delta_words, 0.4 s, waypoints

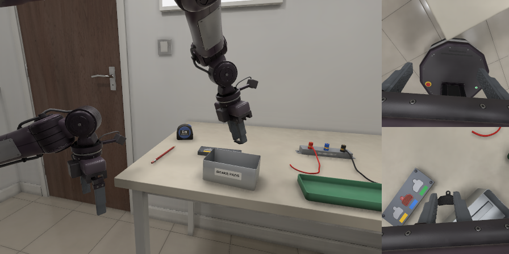R 154 191 624, 33 93 16, 44 0 -90, 26. L -253 321 486, 0 100 0, 66 0 -75, 110. Camera 1044, 0 25 97, 100 -1 0

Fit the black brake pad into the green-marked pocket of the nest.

R left 1 down 3 away 57 ccw 25 close 11 L right 0 tipaway 0
